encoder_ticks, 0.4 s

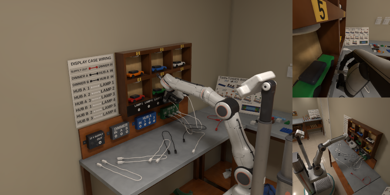R joints -3 18 67 -68 87 89, 758 -120 225, 56 -4 -83, -9 -100 -2, 0, tips 23 53 153, 32 84 158, 9 64 88, -15 62 79, -31 59 72. Torso joints 290. Base. Camera -475 1135 835, 72 -62 -31, -66 -75 -4
2019,2249,2808,1277,3035,3062,0,23,53,153,32,84,158,9,64,88,-15,62,79,-31,59,72,290,0,0,2048

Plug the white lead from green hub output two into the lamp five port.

2019,2250,2807,1277,3035,3060,5,23,49,153,31,87,157,9,63,92,-14,60,81,-31,58,74,290,0,0,2048
